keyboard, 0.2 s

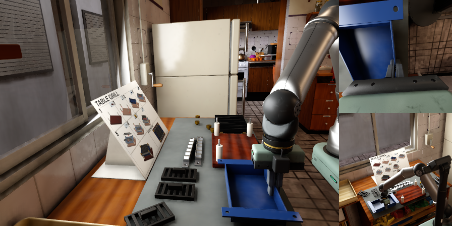R 252 368 492, 1 100 0, 99 -1 -16, 3. Base. Camera 410, -1 29 96, 100 5 0

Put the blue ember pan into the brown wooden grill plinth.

> r31 x3
